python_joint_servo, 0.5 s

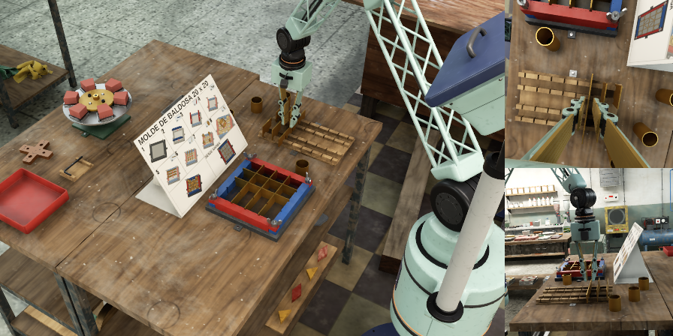R joints 25 42 104 0 34 -116, 724 -326 87, 0 0 -100, 100 2 0, 20. Torso joints 166. Base. Camera -54 1171 1403, 39 -62 -68, -85 -53 0
arm.servo_j([0.439, 0.726, 1.820, 0.001, 0.593, -2.029])
arm.gripper.move(0.020)
torso.move(0.166)
base.move(0.000, 0.000, 0.000)

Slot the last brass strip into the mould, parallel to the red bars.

arm.servo_j([0.440, 0.767, 1.830, 0.000, 0.542, -2.020])
